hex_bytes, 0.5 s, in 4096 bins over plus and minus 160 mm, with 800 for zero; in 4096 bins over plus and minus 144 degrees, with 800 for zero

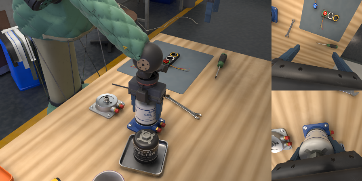R 33 562 620, 0 100 0, 89 0 -46, 75. L 285 335 918, 0 100 0, 46 0 89, 110. Camera 624, 0 61 80, 100 1 0

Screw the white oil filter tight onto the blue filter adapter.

7F68037FA7FD8018F72D4800801800800800800000
